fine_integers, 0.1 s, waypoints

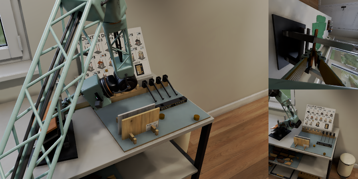R 584 -239 162, 32 84 -44, 10 43 90, 8. Base. Camera -311 -94 809, 73 -44 -53, -50 -86 2
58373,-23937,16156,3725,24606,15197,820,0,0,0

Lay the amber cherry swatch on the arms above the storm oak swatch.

58397,-24047,16194,3751,24728,15063,1848,8,-66,4
